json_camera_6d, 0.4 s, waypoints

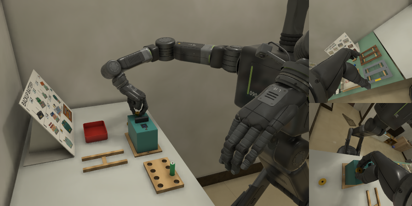R -77 40 1116, 0 91 42, 98 8 -19, 16, tips 16 32 124, 23 61 125, 7 63 125, -10 43 56, -22 42 51. L 184 94 479, 1 91 42, 91 -18 38, 96, tips 15 12 123, 21 -106 124, 4 -106 125, -13 -107 122, -28 -104 102. Base. Camera 627, 0 -91 -42
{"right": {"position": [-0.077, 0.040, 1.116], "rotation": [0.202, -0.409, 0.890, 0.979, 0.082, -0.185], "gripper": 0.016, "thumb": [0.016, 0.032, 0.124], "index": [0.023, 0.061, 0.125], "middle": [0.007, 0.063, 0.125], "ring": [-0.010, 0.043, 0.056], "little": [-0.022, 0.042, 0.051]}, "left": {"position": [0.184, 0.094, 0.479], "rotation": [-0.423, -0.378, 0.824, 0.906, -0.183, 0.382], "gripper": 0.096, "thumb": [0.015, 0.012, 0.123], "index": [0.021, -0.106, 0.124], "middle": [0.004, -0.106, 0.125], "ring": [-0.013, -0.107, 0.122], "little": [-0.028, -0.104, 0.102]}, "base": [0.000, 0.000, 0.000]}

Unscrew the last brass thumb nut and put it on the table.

{"right": {"position": [-0.077, 0.040, 1.116], "rotation": [0.245, -0.407, 0.880, 0.969, 0.099, -0.224], "gripper": 0.017, "thumb": [0.016, 0.030, 0.124], "index": [0.023, 0.062, 0.125], "middle": [0.007, 0.064, 0.125], "ring": [-0.011, 0.042, 0.056], "little": [-0.021, 0.041, 0.052]}, "left": {"position": [0.184, 0.094, 0.478], "rotation": [-0.423, -0.378, 0.824, 0.906, -0.183, 0.382], "gripper": 0.096, "thumb": [0.015, 0.012, 0.123], "index": [0.021, -0.106, 0.124], "middle": [0.004, -0.106, 0.125], "ring": [-0.013, -0.107, 0.122], "little": [-0.028, -0.104, 0.102]}, "base": [0.000, 0.000, 0.000]}
